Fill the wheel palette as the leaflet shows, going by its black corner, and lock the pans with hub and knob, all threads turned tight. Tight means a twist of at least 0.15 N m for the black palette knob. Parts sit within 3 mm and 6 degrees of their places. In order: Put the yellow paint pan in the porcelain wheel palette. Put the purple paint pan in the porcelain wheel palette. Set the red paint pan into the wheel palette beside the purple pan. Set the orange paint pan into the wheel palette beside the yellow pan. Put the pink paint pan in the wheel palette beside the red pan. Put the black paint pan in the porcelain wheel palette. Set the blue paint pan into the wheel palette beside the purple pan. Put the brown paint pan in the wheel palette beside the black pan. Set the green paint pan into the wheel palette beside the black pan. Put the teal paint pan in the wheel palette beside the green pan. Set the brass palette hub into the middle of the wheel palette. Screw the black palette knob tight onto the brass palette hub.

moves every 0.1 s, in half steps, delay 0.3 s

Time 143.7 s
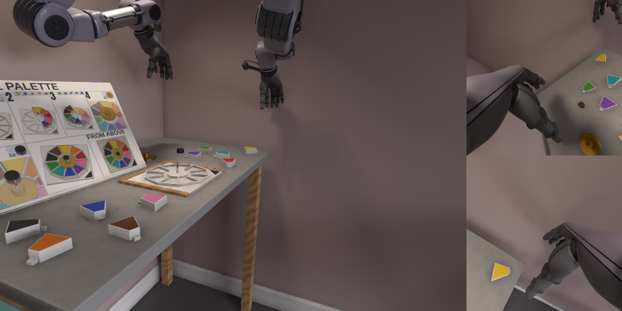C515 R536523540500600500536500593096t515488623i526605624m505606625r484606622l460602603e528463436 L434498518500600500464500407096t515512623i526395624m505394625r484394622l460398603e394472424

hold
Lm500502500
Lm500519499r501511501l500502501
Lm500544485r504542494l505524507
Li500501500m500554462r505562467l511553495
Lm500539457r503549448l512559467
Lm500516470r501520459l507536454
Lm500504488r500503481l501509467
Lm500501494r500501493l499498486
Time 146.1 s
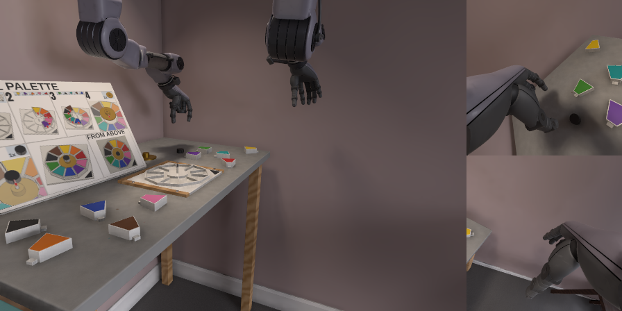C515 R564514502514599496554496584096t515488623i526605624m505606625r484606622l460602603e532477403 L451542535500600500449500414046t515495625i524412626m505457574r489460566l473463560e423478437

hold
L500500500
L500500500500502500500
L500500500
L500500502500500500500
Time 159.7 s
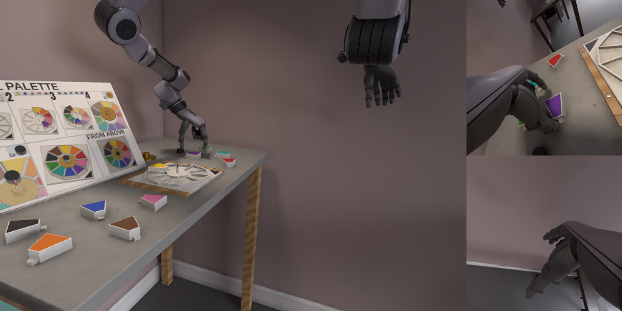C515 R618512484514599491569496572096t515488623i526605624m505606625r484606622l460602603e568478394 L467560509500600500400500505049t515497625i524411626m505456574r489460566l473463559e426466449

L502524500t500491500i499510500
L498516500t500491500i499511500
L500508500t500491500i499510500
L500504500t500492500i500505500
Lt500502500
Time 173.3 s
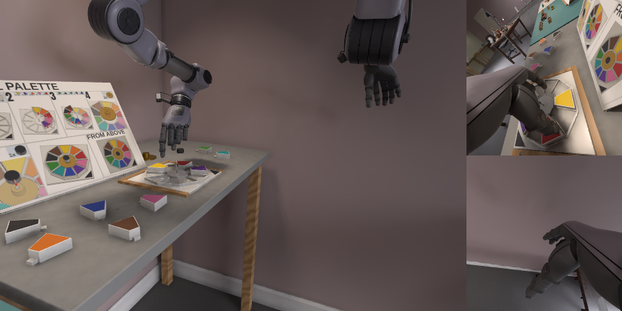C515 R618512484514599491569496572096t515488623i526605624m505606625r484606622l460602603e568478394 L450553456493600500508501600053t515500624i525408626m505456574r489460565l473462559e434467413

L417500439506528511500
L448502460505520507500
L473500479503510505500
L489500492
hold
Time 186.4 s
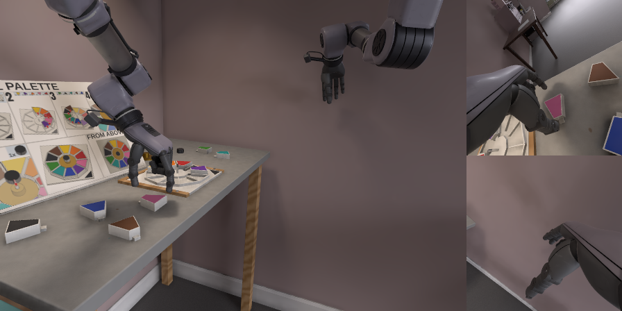C515 R589512512517599499525496597096t515488623i526605624m505606625r484606622l460602603e590478409 L459560402500600500402500518048t515497624i524411625m505457574r489460566l473462559e442454354

L498516500t500499500i500502500
L498532500t500495500i499506500
L500532500t500492500i499509500
L502524500t500490500i499510500
L500514500t500490500i499510500
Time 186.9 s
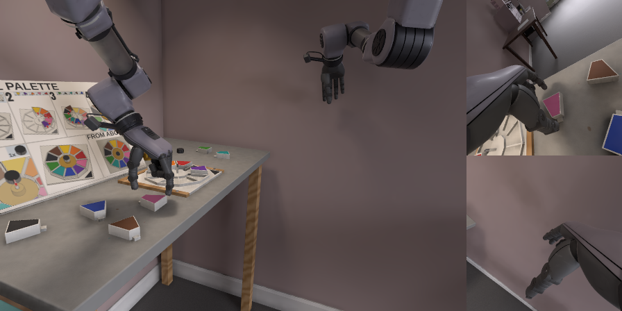C515 R589512512517599499525496597096t515488623i526605624m505606625r484606622l460602603e590478409 L459563402500600500402500518046t515496624i524413625m505457574r489460566l473462559e443456355

L500508500t500491500i500505500
L500504500t500492500i500505500
L500502500t500502500i500503500
Lt500499500i499507499m500500498r500500499l500500499
Lt501494499i499511498m500500497r500500497l500500497
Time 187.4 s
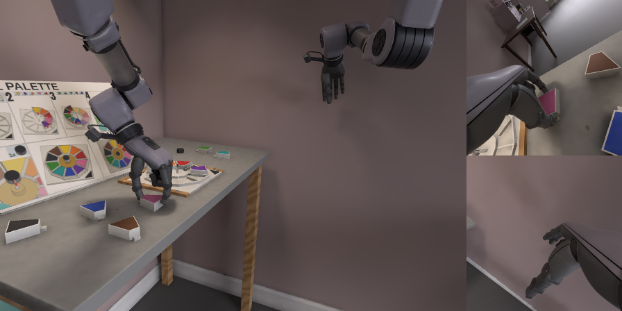C515 R589512512517599499525496597096t515488623i526605624m505606625r484606622l460602603e590478409 L459567402500600500402500518028t515484625i523424626m505457574r489460566l473462559e446459357

Lt501491499m500500497
L500498500t501487498i499512498m500500497r500500497l500500498
L500484500m500500497r500500497l500500498
L500466500m500500497l500500498
L499448504500498500500m500500497r500500497l500500498
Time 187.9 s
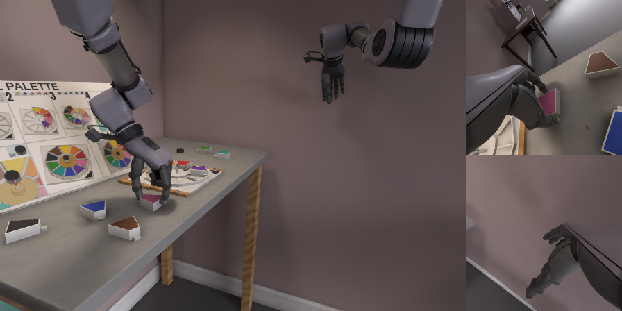C515 R589512512517599499525496597096t515488623i526605624m505606625r484606622l460602603e590478409 L459567402500600500402500518028t514485624i523427625m505457571r489460563l473462557e446459357

L502440513500494498500
L508452538499480496500t503488498m500500497r500499497l500499498
L513472565499464494500
L520486595499448492500
L523496614500438490500t502488499m500499498r500499499l500499498
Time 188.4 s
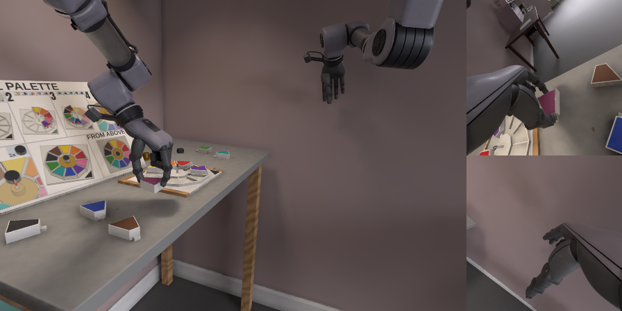C515 R589512512517599499525496597096t515488623i526605624m505606625r484606622l460602603e590478409 L460555406501600500401501511027t514484624i523427626m505457566r488459558l473462554e438452354

L527500625502432490500
L527500625504432490500
L527500623506430491500
L527502623506430491500
L528508608505440493500
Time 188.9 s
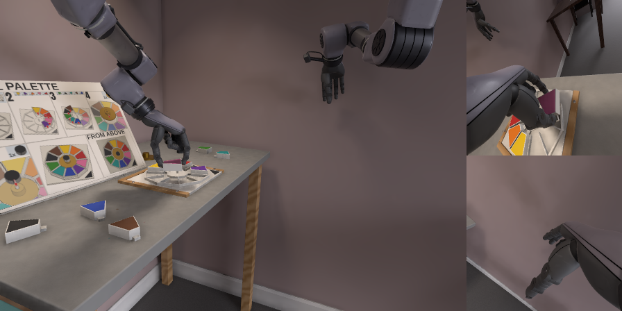C515 R589512512517599500525496597096t515488623i526605624m505606625r484606622l460602603e590478409 L466553436509600503411509456028t515484624i523427626m505456563r488458557l472461551e441459362

L522516591507450495500
L514528557506466499500
L507536528502482500500
L504530511
L501518504502498500500
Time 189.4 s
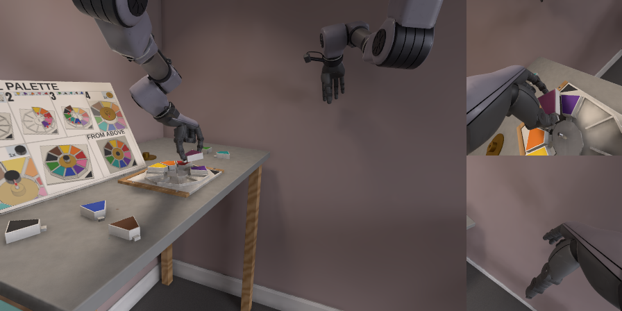C515 R589512513517599500525496597096t515488623i526605624m505606625r484606622l460602603e590478409 L472556463512598513445517418028t515484624i523427626m505456563r488458556l472461551e458470370

L500510500
hold
L500500500500500502500
hold
hold
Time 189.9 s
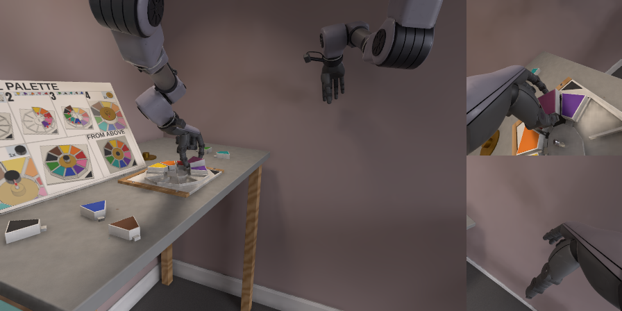C515 R589512512517599499525496597096t515488623i526605624m505606625r484606622l460602603e590478409 L473561465512598514448518417028t515484624i523427626m505456563r488458556l472461551e461472373

hold
L500502498500498498500
L498506498
L498508500
L498508502
L498508498498498502500
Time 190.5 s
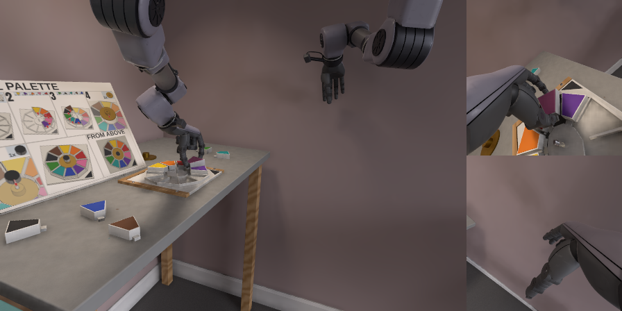C515 R589512513517599499525496597096t515488623i526605624m505606625r484606622l460602603e590478409 L473561464512598514448518416028t515484624i523427626m505456563r488458556l472461551e461472373

L497508495495500505500
L502508500488500510500
L505508505483500515500
L505508505485500514500
L503504505490500508500
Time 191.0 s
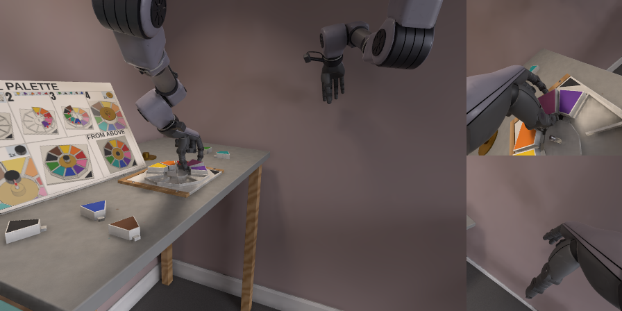C515 R589512512517599499525496597096t515488623i526605624m505606625r484606622l460602603e590478409 L472564464509599511448514416028t515484624i523426626m505456563r488458556l472461551e463473374

L500502502
L500502500498500502500
hold
hold
L500500500t501491499i499510498r500499499l500499500
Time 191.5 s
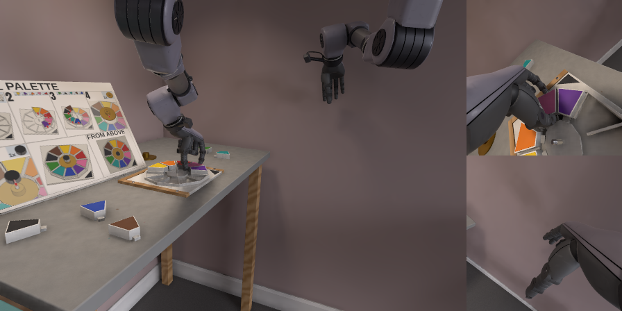C515 R589512513517599500525496597096t515488623i526605624m505606625r484606622l460602603e590478409 L472565465501600501448501415028t515484625i523427626m505456563r488458556l472461551e468475377

Lt501497500i500504500
L500500500t500501500i500499500r500501500l500501500
Lr500501501l500501500
Li500499500
L500496500t500501500i500499500
L500484500t500503500i500498500
L498470500t500506500i500493500m500501503r500501502l500501502
L497458495500498500500t500508500i501491500m500500506r500501505l500501504
L494452489500490500500t500509500i501489500m500500506r500502506l500502505
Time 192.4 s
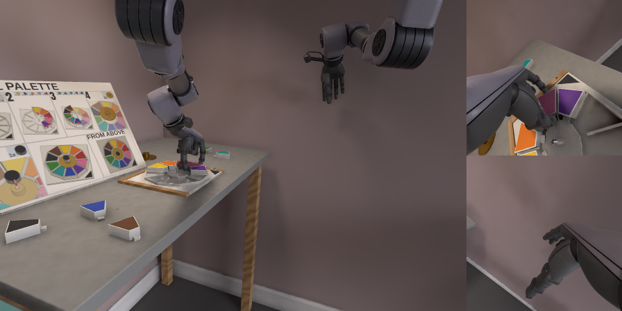C515 R589512513517599499525496597096t515488623i526605624m505606625r484606622l460602603e590478409 L473564464500600501448501415031t515486625i523424626m505456563r488458557l472461551e468475376

L479462468500472500500m500500506r500501506l500501505
L463476443500456500500t500503500m500500505l500500504
L449490420500440500500r500500503
L445498411500430500500m500500502l500500502
L450500416500432500500
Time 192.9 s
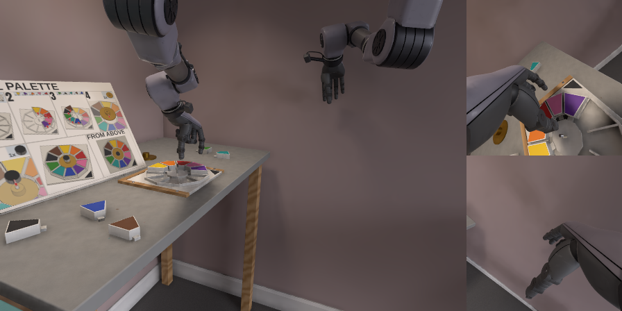C515 R589512513517599499525496597096t515488623i526605624m505606625r484606622l460602603e590478409 L469554460500600501460501408048t514497625i524411626m505456571r489460564l473463557e466470363

L456502427500440500500
L460502436500448502500
L462502437500450502500
L461502432502446500500
L456502427502440500500
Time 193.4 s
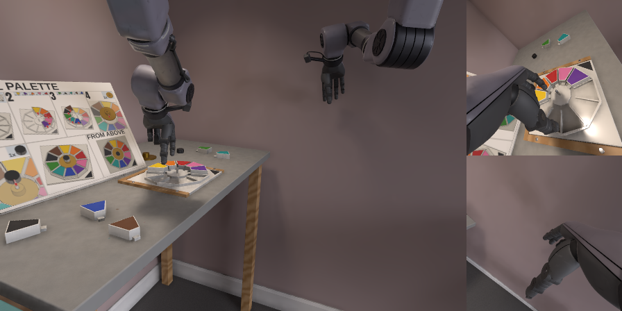C515 R589512512517599499525496597096t515488623i526605624m505606625r484606622l460602603e590478409 L456553438501600500518500402049t514497625i524411626m505456574r489460566l473463560e468459346

L448500416500432500500
L440500402500420500500
L436500393500414500500
L436500393500412500500
L432500391500410502500
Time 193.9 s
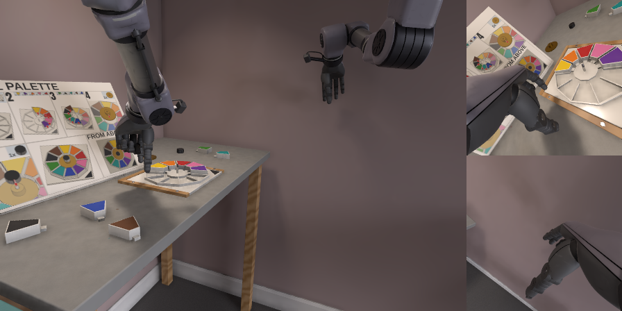C515 R589512513517599499525496597096t515488623i526605624m505606625r484606622l460602603e590478409 L443553417500600500569500427049t514497625i524411626m505456574r489460566l473463560e464450338

L434500391498410502500
L434502391498408500500
L436502393498410500500
L440506400498418500500
L448512414498428500500
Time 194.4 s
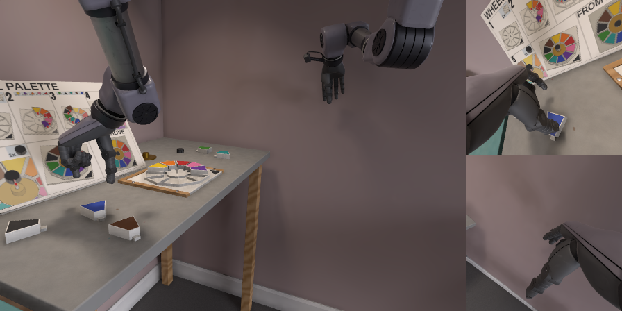C515 R589512512517599499525496597096t515488623i526605624m505606625r484606622l460602603e590478409 L425553387500600501600500501049t514497625i524411626m505456574r489460566l473463560e459444334

L464522439498448500500
L483530469498470500500
L496528487
L500520498
L500510500
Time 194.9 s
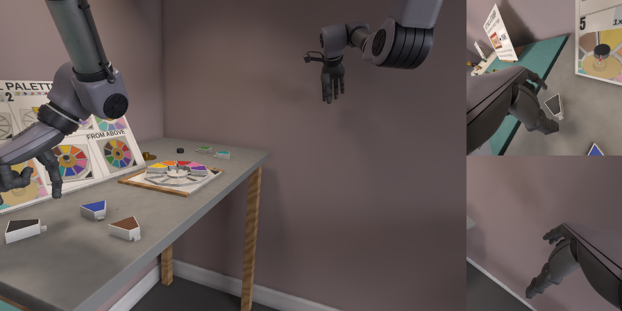C515 R589512512517599499525496597096t515488623i526605624m505606625r484606622l460602603e590478409 L412556365500600501580500559049t514497625i524411626m505456574r489460566l473463560e450443336

hold
hold
L500516502t500501500i500499500
L498532502t501498500i500502500
L500532502t501494500i500506500
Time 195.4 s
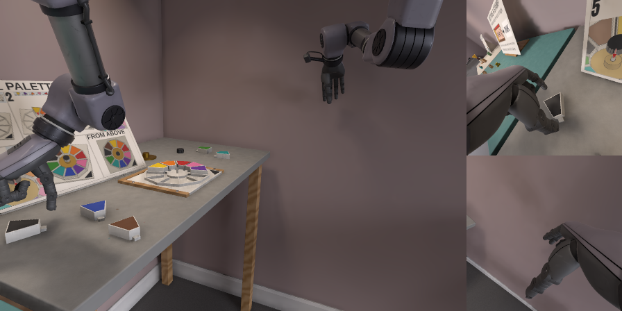C515 R589512513517599499525496597096t515488623i526605624m505606625r484606622l460602603e590478409 L412560365500600500579500562049t514497625i524411626m505456574r489460566l473463560e451445338

L500524500t500490500i499509500
L500516500t500490500i499510500
L500510500t500491500i499510500
Lt500491500i499505500
L500500500500498500500t500493500i500505500
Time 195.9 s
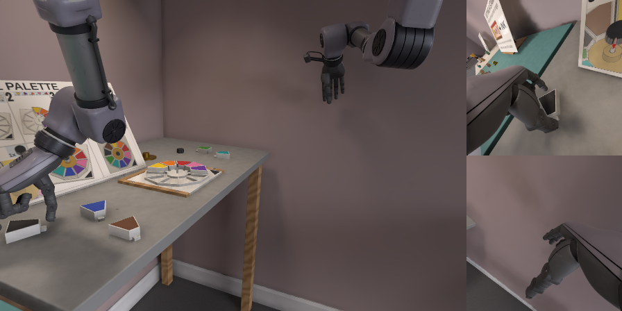C515 R589512513517599499525496597096t515488623i526605624m505606625r484606622l460602603e590478409 L411566365500600500579500562038t515490625i524418626m505456574r489460566l473463560e454451342

Lt500502500i499505499
Lt501499499i499511498m500500498r500500498l500500498
Lt501493498i499513497m500500497r500500497
L500498500t501489498i499509498m500500497r500500497l500500497
L500484500t501485498i499510498m500500497r500500497
